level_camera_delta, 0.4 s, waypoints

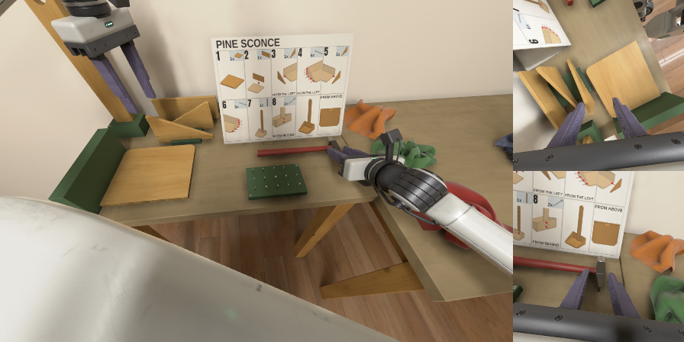R 260 392 386, -9 50 86, 99 0 10, 41. L -293 235 412, 0 100 0, -24 0 -97, 60. Base. Head 20 52. Camera 417, 0 79 62, 100 0 0

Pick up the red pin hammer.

R498506510500500500499 L500500500 B500500500 E499500
